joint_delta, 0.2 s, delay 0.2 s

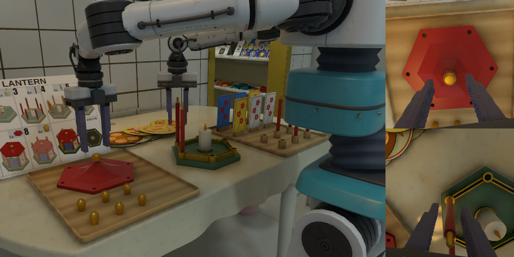R joints 86 -10 -103 42 -84 79 -83, 550 49 118, 0 0 -100, -71 -71 0, 40. L joints 78 45 -88 66 85 -81 22, 561 353 102, 0 0 -100, 0 -100 0, 56. Torso joints 393. Base. Camera -203 745 391, 67 -69 -28, -71 -70 1

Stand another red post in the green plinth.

R523508510518508519508501 L500500500501500500500500 B500500500
